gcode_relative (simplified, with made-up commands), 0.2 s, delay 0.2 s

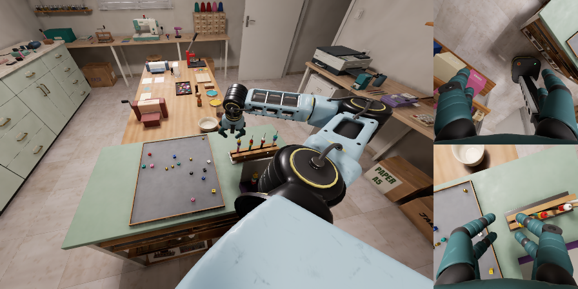R 341 -517 173, 19 -32 -93, -86 -51 0, 32, tips 19 -24 131, 19 24 131, -19 24 131, -19 -24 131. L 402 318 359, 0 0 -100, 0 -100 0, 112, tips 19 66 131, 19 -66 131, -19 -66 131, -19 66 131. Base. Head -54 46. Camera 98 -66 621, 40 -57 -72, -81 -58 0

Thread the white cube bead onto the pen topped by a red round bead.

T1 G91 G1 X15.4 Y22.6 Z-29.6 A-0.2 B0.0 C-14.0 S31.2
T2 G91 G1 X-0.3 Y0.1 Z0.1
